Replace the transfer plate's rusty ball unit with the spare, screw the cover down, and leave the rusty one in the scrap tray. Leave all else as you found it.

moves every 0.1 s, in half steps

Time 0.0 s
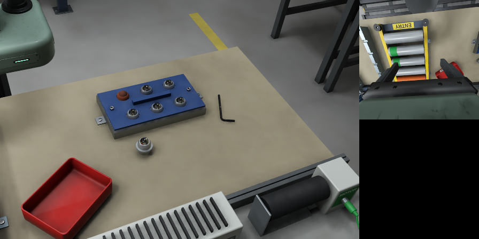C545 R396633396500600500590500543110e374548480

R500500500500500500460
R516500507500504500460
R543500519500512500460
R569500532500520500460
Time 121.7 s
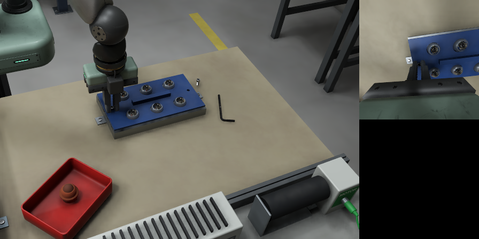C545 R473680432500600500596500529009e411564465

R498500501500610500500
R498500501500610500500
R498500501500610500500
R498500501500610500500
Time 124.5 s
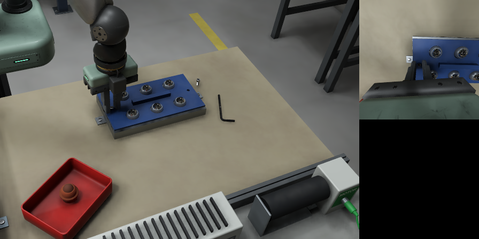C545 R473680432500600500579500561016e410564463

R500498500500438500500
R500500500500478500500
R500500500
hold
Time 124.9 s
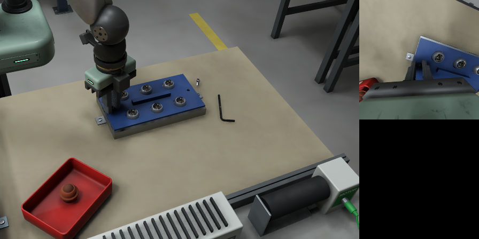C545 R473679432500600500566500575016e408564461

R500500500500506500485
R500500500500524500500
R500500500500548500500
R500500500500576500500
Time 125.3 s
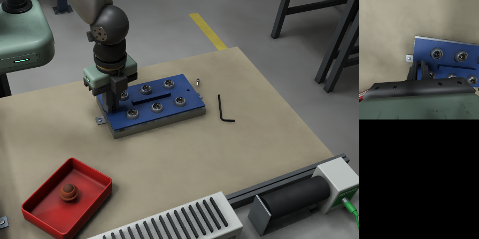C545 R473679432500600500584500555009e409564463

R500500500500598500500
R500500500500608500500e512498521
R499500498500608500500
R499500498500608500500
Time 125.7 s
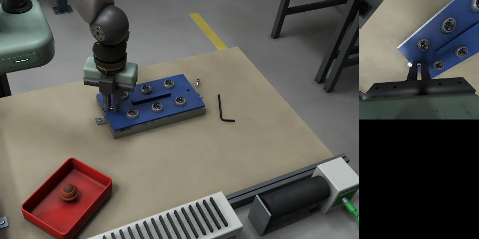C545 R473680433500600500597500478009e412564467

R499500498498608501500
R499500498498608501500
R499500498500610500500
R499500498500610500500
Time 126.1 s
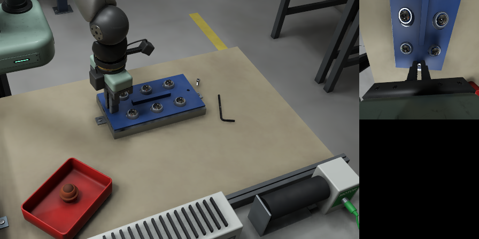C545 R473680432500600500549500413009e416564473

R499500498498608501500
R499500498498608501500
R499500498500602500500
R499500498500564500500
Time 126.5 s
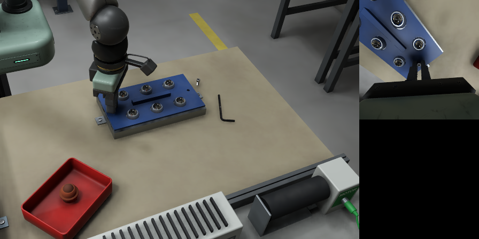C545 R473680432500600500475500403009e420565479

hold
hold
hold
R498500501498500501510
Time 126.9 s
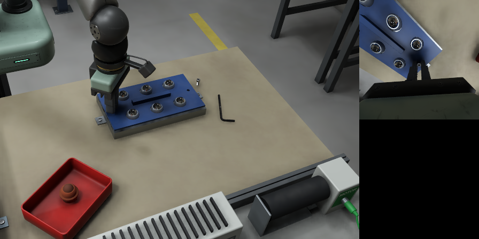C545 R473680432500600500471500404010e420565479

R498500501498500501508
R500500500500498500500
hold
R501486502
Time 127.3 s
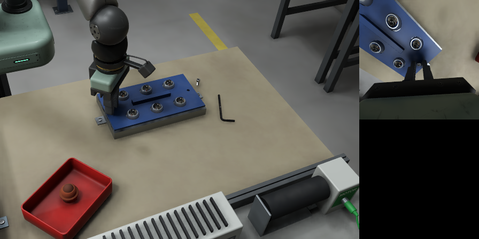C545 R473679432500600500472500404017e420565480

R504462502
R521456514500488500500
R552472536500466500500
R574488551500444500500
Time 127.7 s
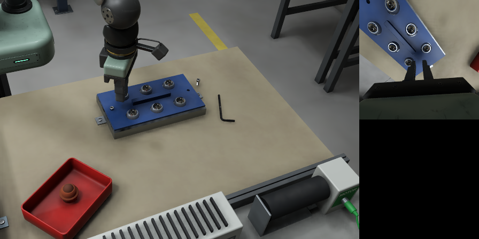C545 R481672438500600500489500401017e419563482

R582496555500426500500
R582500555500416500500
R582502555500412500500
R582502555500412500500
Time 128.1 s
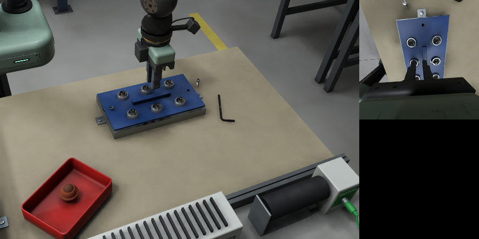C545 R498672450500600500551500414017e425568482

R582500555500412500500
R582500555500412500500
R582502555500414500500
R581508553500414500500
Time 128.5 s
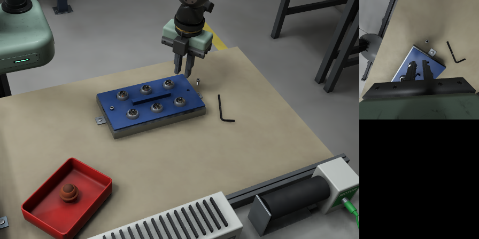C545 R517672462499600499593500464017e435576482

R576516550500412500500
R554530536502420499500
R527546517502436499500
R505546503500458500500
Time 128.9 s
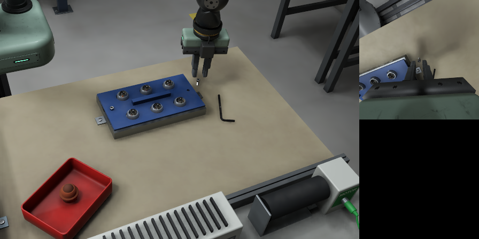C545 R526680469500600500598500517017e443587480

R500538500500480500500
R500524500
R500510500
hold
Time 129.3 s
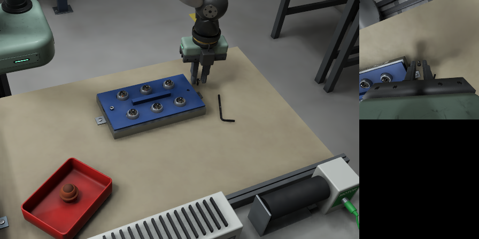C545 R526684469500600500597500522017e444589479

hold
hold
R500500500500500500483
hold
hold
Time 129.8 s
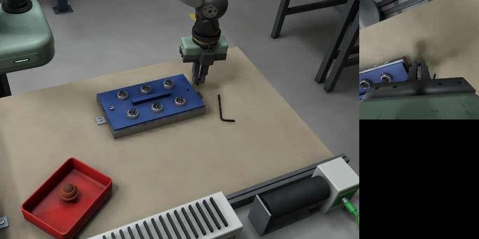C545 R526684469500600500597500522009e444589479

hold
R500496500
R500488500
R500482500500488500500
R500478500500468500500
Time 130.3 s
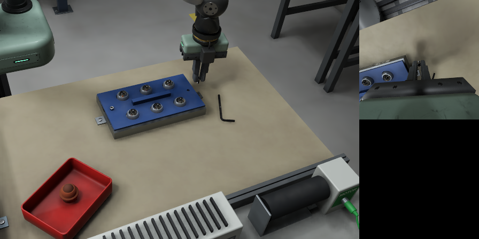C545 R526682469500600499597500526009e443588479

R500472500500444500500
R499464498500424500500e486490476
R494466489501416502500
R485476471501414502500
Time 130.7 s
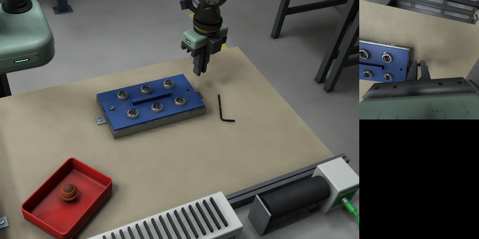C545 R526675468500600500571500571009e441586475

R480488459500412500500
R477496455500412500500
R479500458500412500500
R480502462500412500500
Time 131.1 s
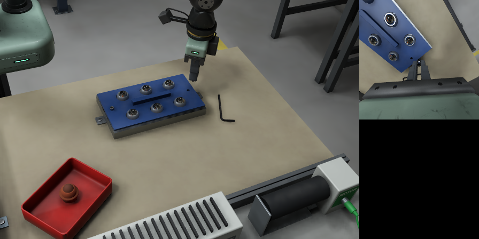C545 R521673458500600500511500599009e436584466

R485508471500420500500
R492514483501434502500
R498514494501456502500
R499506498500480500500
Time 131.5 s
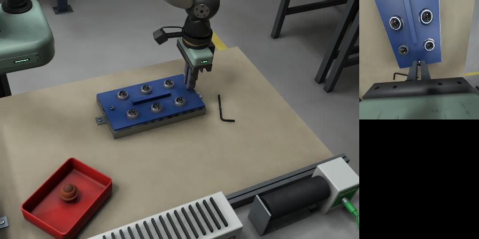C545 R519675454500600500463499593009e434586460

hold
hold
hold
R500504500
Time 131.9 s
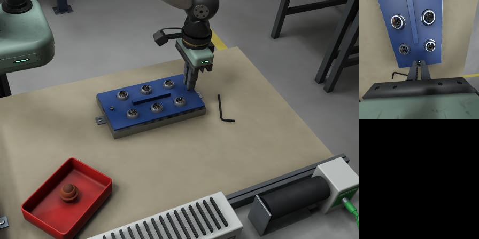C545 R519676454500600500461500592009e434586460

R499506498
R499506498
R500506500
R501508502
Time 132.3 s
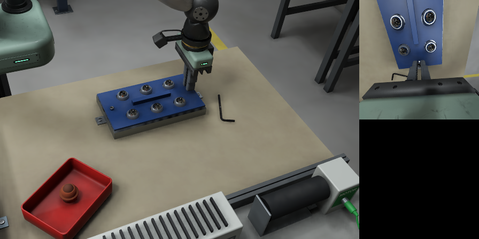C545 R519677454500600500461500592009e434586460

R503508500
R502508499
R500510500
hold
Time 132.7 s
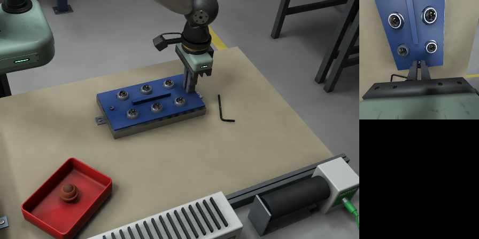C545 R519679454500600500461500592009e435587460

hold
R500502500500522500500
R500502500500548500500
R500502500500572500500
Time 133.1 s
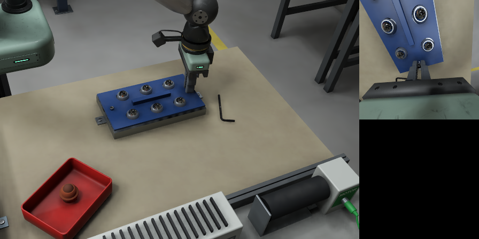C545 R519679454500600500485500599009e435586461

R500502500500590500500
R500502500500598500500
R499502498500600500500
R499502498500598500500
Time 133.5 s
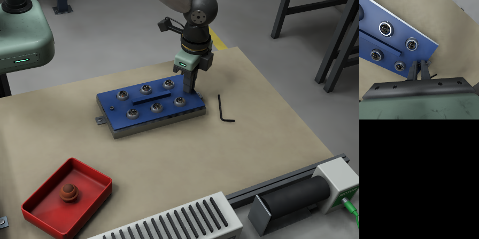C545 R519679454500600500555500583009e437585467

R499502498500598500500e507498518
R499502498500598500500
R499502498500598500500
R499502498498598501500
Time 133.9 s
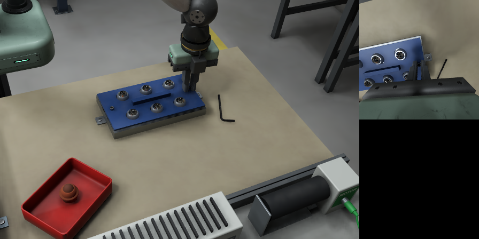C545 R519679454500600500597500524009e438584472

R499502498500598503500
R499502498500598500500
R499502498500600500500
R499502498500600500500
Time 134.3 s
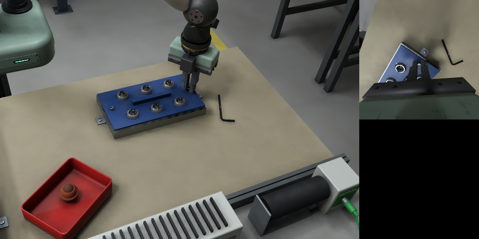C545 R519679454500600500587500451009e439584477

R499502498498598501500
R499502498498598501500
R499502498500598500500
R499502498500598500500
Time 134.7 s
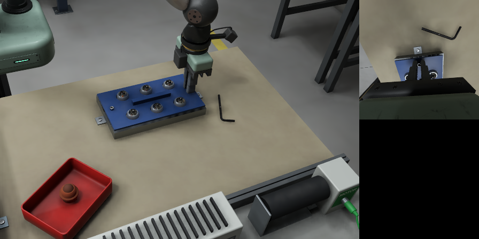C545 R519679454500600500530500405009e441584483

R499502498498592501500
R499502498498556501500
R499502498500520500500
hold
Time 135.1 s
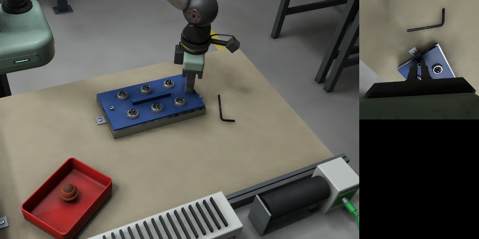C545 R519679454500600500495500400009e442585487

hold
R499502498498476501510
R499502498498448501507
R499502498500420500500
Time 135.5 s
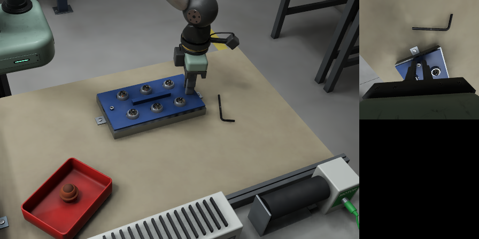C545 R519679454500600499521500402016e442585485

R500500500500400500500
R500498500500392500500
R501498502501390502500
R500500500500390500500
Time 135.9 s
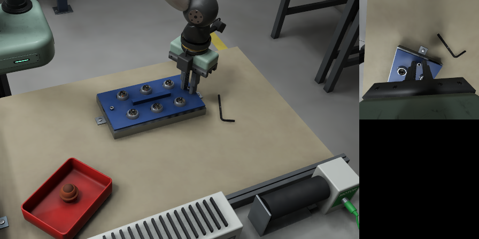C545 R519679454500600500586500449016e440584479

R500500500500390500500
R500498500500390500500
R501500502501390502500
R500500500501390502500e491504463
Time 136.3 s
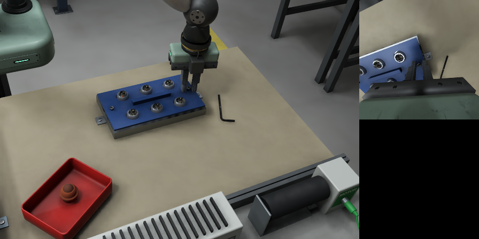C545 R519679454500600500596501530016e439584473

R500500500500390500500
R499500498500390500500
R501502502500390500500
R500500500500390500500
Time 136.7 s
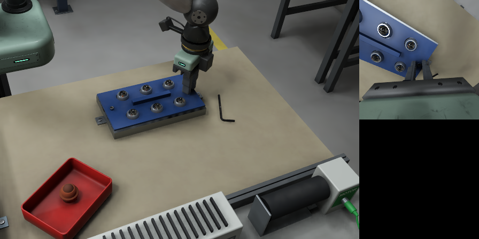C545 R519679454500600500542500591016e437585466

R499500498501390502500
R500500500501390502500
R500500500500390500500
R498500501500390500500
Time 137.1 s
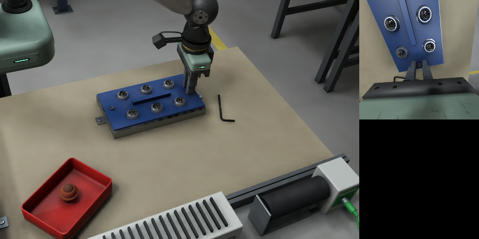C545 R519679454500600500460500592016e435587460

R500500500500390500500
R502500499500390500500
R500500500500390500500
R500500500500390500500e492520468
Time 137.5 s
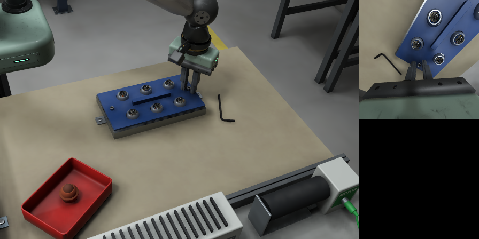C545 R519679454500600500405500532016e434589455

R500500500500390500500
R500500500500390500500
R501500502500390500500
R500500500500390500500
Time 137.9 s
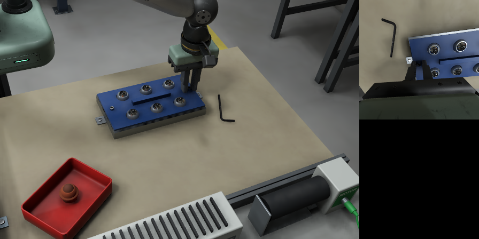C545 R519679454500600500413500451016e433594449

R500500500501398502500
R500500500500436500500
R500502500500478500500
hold
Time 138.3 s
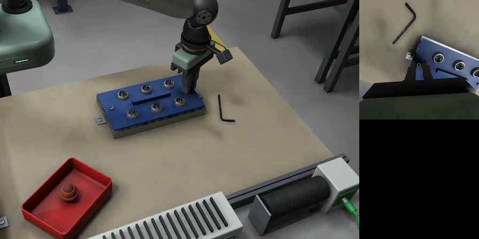C545 R519679454500600500438500421016e432596446

hold
R500500500500524500484
R500498500500550500500
R500498500500578500500
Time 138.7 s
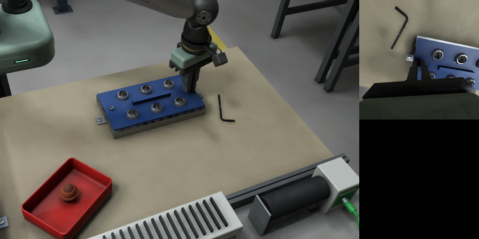C545 R519679454500600500420500440009e432595447

R499500498500600500500
R499500498500608500500
R499500498500610500500e503484520
R499500498498610501500
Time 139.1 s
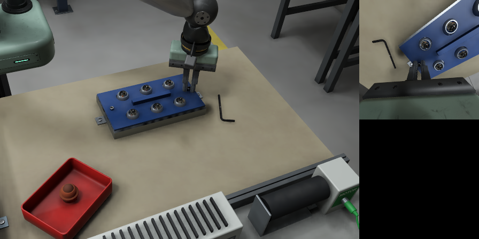C545 R519679454500600500402500517009e433591452

R499500498498610501500
R499500498500610500500
R499500498500610500500
R499500498498610501500
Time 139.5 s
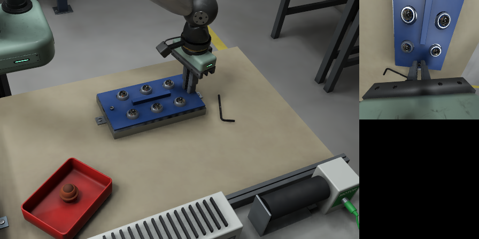C545 R519679454500600500447500585009e434588458

R499500498498610501500
R499500498500610500500
R499500498500610500500
R499500498500610500500
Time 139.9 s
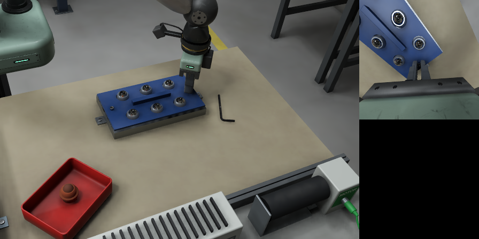C545 R519679454500600500527500596009e436585464

R499500498498610501500e508494522
R499500498498610501500
R499500498500610500500
R499500498500610500500
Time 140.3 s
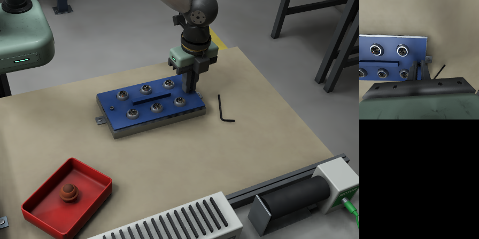C545 R519679454500600500590500544009e437584470

R499500498500612500500
R499500498500610500500
R499500498500610500500
R499500498500610500500
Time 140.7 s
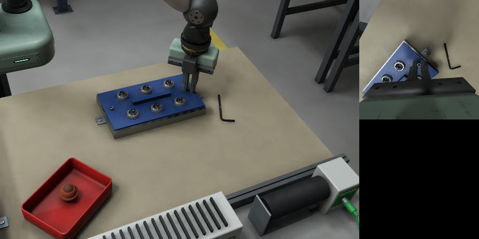C545 R519679454500600500593500463009e439583476

R499500498498610501500
R499500498498610501500
R499500498500610500500
R499500498500610500500
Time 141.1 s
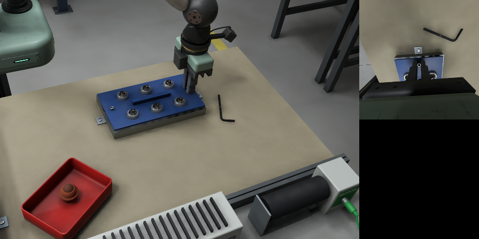C545 R519679454500600501534500406009e441584482

R499500498498602501500
R499500498498564501500
hold
hold
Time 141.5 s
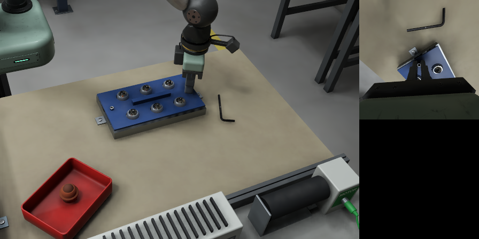C545 R519679454500600500496500400009e442584486

hold
R499500498500476500510
R499500498500450500507
R500500500500422500500
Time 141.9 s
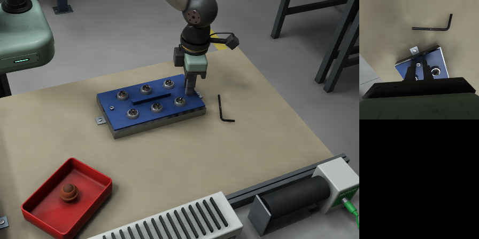C545 R519679454500600500521500402016e442584485

R501500502500400500500
R500500500500390500500
R500500500500390500500
R500500500500390500500
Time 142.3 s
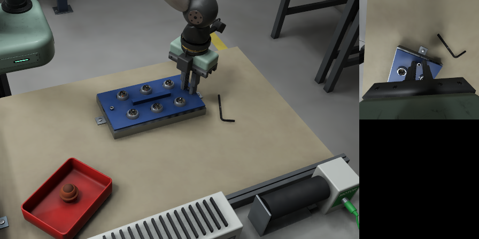C545 R519679454500600500586500449016e440584479

R500498500500390500500
R500498500500390500500
R501500502500390500500
R500500500500390500500e490504465
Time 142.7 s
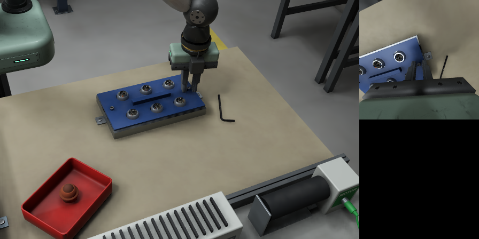C545 R519679454500600500595500530016e438584473

R500500500500390500500
R499500498500390500500
R500502503500390500500
R498500501500390500500
